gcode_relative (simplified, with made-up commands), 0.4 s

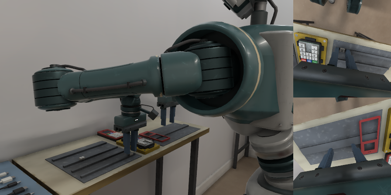R 424 -195 59, 0 0 -100, 0 100 0, 55. L 372 99 31, 0 0 -100, 0 100 0, 21. Base. Camera -149 642 341, 63 -76 -17, -76 -65 2

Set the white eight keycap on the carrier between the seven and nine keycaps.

T2 G91 G1 X0.1 Y0.3 Z-2.4 A0.0 B0.0 C0.0 S10.1
